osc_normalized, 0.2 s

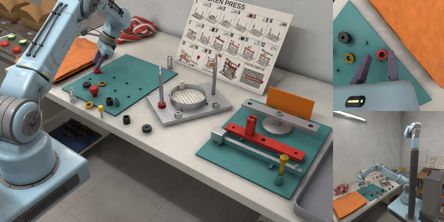R 569 275 903, -50 28 -82, 50 87 -1, 40. Base. Camera -251 -755 1580, 63 51 -59, 62 -78 -2

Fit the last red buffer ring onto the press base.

[-0.002, -0.003, -0.074, 0.000, 0.000, 0.000, -0.11, 0.000, 0.000, 0.000]
